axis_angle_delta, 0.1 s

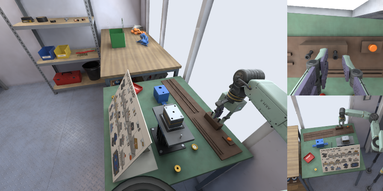R 618 -395 87, 0 0 -100, -95 -31 0, 26. Base. Head 0 42. Camera 240 0 585, 74 0 -67, 0 -100 0

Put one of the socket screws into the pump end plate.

position: 0.0 0.0 0.0; gripper: 0.0
base: 0.0 0.0 0.0
